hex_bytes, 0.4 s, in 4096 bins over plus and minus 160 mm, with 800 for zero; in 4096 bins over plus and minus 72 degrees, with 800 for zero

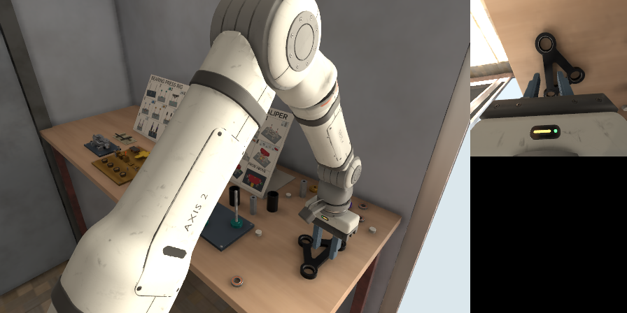R 209 535 526, 0 100 0, -67 0 74, 35. Base. Camera 571, -1 47 88, 100 1 0

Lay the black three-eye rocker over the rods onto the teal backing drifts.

7FF7F782D800800800AF2800800800
